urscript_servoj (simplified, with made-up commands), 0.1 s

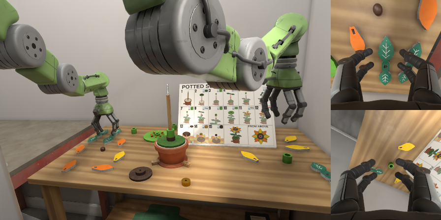R joints 23 11 50 49 124 142 60, 539 -394 197, 0 0 -100, 76 65 0, 45, tips 18 -31 147, 18 30 147, -18 30 147, -18 -30 146. L joints 18 33 13 43 34 -106 -60, 596 366 59, 0 0 -100, -25 97 0, 60, tips 18 38 147, 18 -38 147, -18 -38 147, -18 38 147. Torso joints 746. Base. Camera -149 -307 402, 88 40 -26, 39 -92 -7
right: servoj([0.4072, 0.1958, 0.8709, 0.8581, 2.1713, 2.4817, 1.0558])
right: rq_move(164)
right: set_thumb([0.018, -0.031, 0.147])
right: set_index([0.018, 0.030, 0.147])
right: set_middle([-0.018, 0.030, 0.147])
right: set_ring([-0.018, -0.030, 0.146])
left: servoj([0.3160, 0.5693, 0.2229, 0.7445, 0.5885, -1.8573, -1.0475])
left: rq_move(134)
left: set_thumb([0.018, 0.038, 0.147])
left: set_index([0.018, -0.038, 0.147])
left: set_middle([-0.018, -0.038, 0.147])
left: set_ring([-0.018, 0.038, 0.147])
set_torso([0.746])
set_base([0.000, 0.000, 0.0000])

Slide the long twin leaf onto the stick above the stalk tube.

left: servoj([0.3163, 0.5915, 0.1894, 0.7189, 0.5644, -1.8063, -1.0718])
left: rq_move(133)
set_base([0.000, 0.000, 0.0002])
